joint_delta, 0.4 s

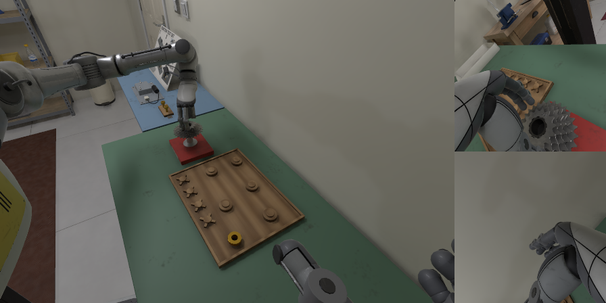R joints 17 98 -18 123 -25 12 -137, 535 -232 508, 14 99 -3, 94 -14 -31, 104, tips 9 -10 133, 25 112 135, 7 113 135, -11 113 131. L joints 14 72 -6 90 112 -101 -92, 462 542 140, 0 -1 -100, 24 97 -1, 70, tips 12 -8 134, 26 -94 136, 7 -94 136, -11 -43 71. Torso joints 763. Base. Camera 428 -276 654, 17 75 -64, 97 -25 -3

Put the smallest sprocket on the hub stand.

R501501500500501501501500 L502507496500508502500501t500500500i500500500m500500500r500500500 T499 B500500500
